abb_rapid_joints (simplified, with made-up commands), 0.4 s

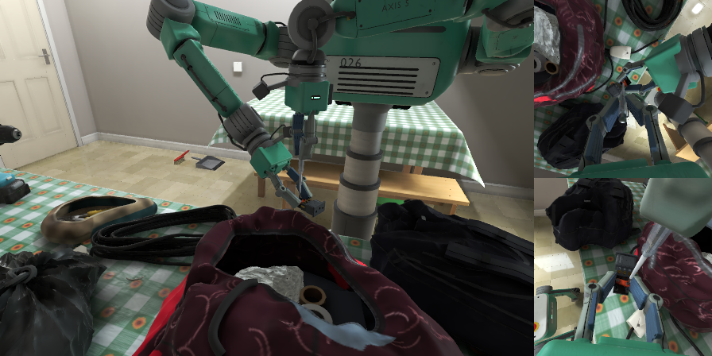R joints 110 39 37 120 -38 12 130, 480 -116 115, 37 73 -57, 89 -45 -1, 24. L joints 109 -10 72 68 -65 -78 23, 489 -116 223, 0 0 -100, -77 -64 0, 11. Torso joints 322. Base. Camera 1013 -6 421, -85 -30 -43, -33 94 1
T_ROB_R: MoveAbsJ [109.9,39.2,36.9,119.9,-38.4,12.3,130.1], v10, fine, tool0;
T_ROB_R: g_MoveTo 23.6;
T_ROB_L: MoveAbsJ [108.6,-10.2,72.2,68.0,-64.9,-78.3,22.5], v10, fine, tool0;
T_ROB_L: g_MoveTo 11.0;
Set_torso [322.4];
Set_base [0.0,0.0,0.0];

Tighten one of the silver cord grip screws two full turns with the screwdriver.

T_ROB_R: g_MoveTo 0.0;
T_ROB_L: MoveAbsJ [108.6,-10.3,71.9,68.0,-64.8,-78.1,23.4], v10, fine, tool0;
T_ROB_L: g_MoveTo 0.0;
Set_base [0.0,-0.1,0.0];
